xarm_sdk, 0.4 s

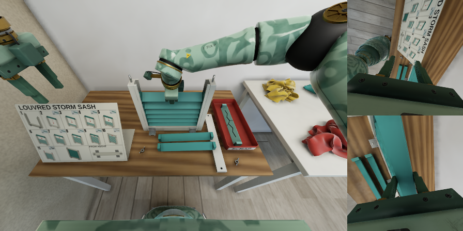R 567 7 970, 41 0 -91, 91 -1 41, 42. L 415 336 1122, 0 0 -100, 100 0 0, 53. Base. Head 0 50. Camera 163 0 1319, 64 0 -77, 0 -100 0
right.set_servo_cartesian([566.6, 6.7, 970.3, 156.1, 0.0, 89.5])
right.set_gripper_position(327)
left.set_servo_cartesian([414.9, 335.8, 1121.8, -179.9, 0.1, 90.0])
left.set_gripper_position(411)
base.move(0.0, 0.0, 0.0)
head.move(-0.1, 50.0)

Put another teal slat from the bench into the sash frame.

right.set_servo_cartesian([566.3, 6.0, 958.4, 156.0, 0.0, 89.5])
right.set_gripper_position(412)
left.set_servo_cartesian([414.8, 335.6, 1121.8, -179.9, 0.1, 90.0])
base.move(0.0, 0.1, 0.0)
head.move(0.0, 50.0)
